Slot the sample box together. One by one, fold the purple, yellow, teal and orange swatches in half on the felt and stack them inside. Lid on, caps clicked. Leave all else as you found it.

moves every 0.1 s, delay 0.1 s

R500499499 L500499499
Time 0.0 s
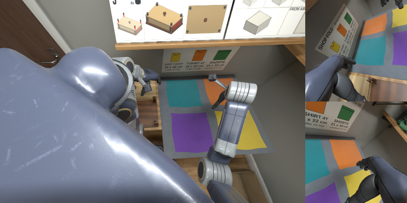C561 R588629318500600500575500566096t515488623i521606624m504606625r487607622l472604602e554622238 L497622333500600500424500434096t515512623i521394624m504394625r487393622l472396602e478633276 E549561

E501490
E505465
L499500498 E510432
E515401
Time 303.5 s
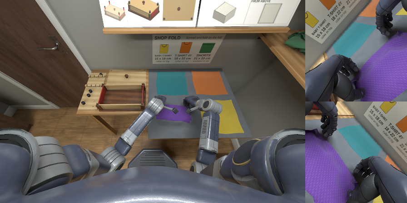C560 R559673334501600500472500596047t515516624i521578625m504579625r487579622l473581609e548634237 L514674335500600500470500405047t515484624i521422625m504422626r487421622l472419609e456633251 E500560

L493498497507497498500
L490497495511496497500
L488497494514495497500
L487496494515495496500
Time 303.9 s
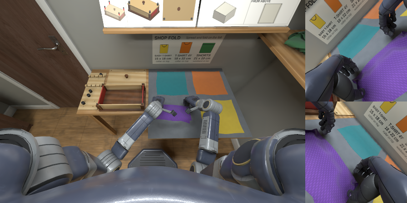C560 R559673334501600500472500596047t515516624i521578625m504579625r487579622l473581609e548634237 L512673335502599510473510404048t515484624i521422625m504421625r487421622l472419609e451634246 E500560

L488497495515495496500
L490502496511496497500
L493506496507498498500
L495508497504499499500
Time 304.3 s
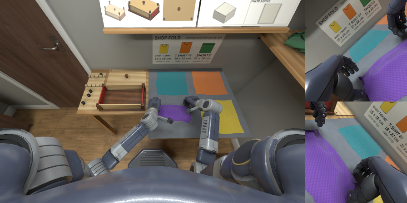C560 R559673335501600500472500596047t515516624i521578625m504579625r487579622l473581609e549634237 L507672334506595531481531407048t515484624i521422625m504421625r487421622l472419609e442634239 E500560

L497507498
L499505499
L499505499
L499505499
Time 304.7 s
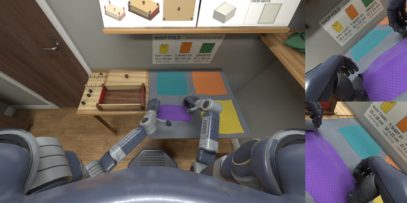C560 R559673335501600500472500596047t515516624i521578625m504579625r487579622l473581609e549634237 L506675333507594534482534408048t515484624i521422625m504421625r487421622l472419609e440633238 E500560

L499506499
L500506499
L500504499
hold
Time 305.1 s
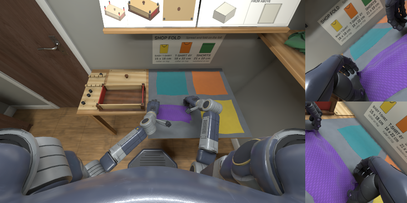C560 R559673335501600500472500596047t515516624i521578625m504579625r487579622l473581609e549634237 L506677333507594534482535408047t515484624i521422625m504421625r487421622l472419609e440633238 E500560

hold
Lt501502500
hold
L499502498t501503500
R500499499 L499502496
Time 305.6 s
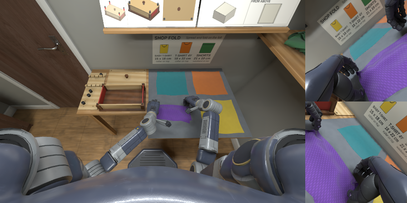C560 R559674335501600500472500596047t515516624i521578625m504579625r487579622l473581609e549634238 L506678333507594534482534408047t514483624i521422625m504421625r487421622l472419609e440633238 E500560

L499502494
L499502492t501505501
L499501490
L499501490t501507501
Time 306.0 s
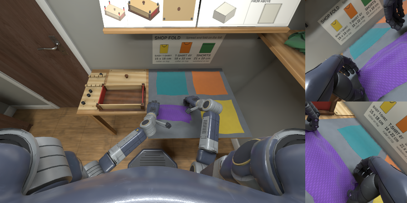C560 R559673334501600500472500596047t515516624i521578625m504579625r487579622l473581609e549634237 L506678331507594534482534408045t515481624i521422625m504421625r487421622l472419609e439633237 E500560

L499502491
L498502491t501507501
L498502490
L499502490t500508501
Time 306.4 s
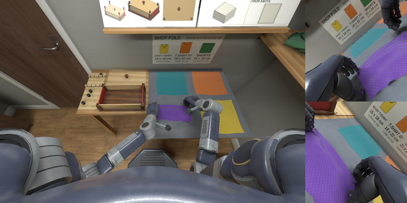C560 R559673334501600500472500596047t515516624i521578625m504579625r487579622l473581609e548634237 L505678328507594534482535408046t516482624i521422625m504421625r487421622l472419609e436633236 E500560

L499502490
L499503490t500509500
L499503492
L499503493t500509500
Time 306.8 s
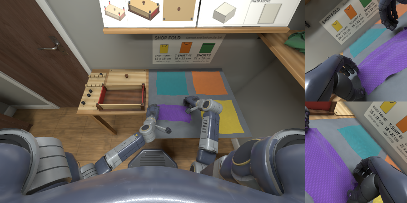C560 R559673335501600500472500596047t515516624i521578625m504579625r487579622l473581609e549634237 L505677325507594534482535408046t516483625i521422625m504421625r487421622l472419609e434632235 E500560

Lt499510500
hold
L499500498
L499497498t499510500
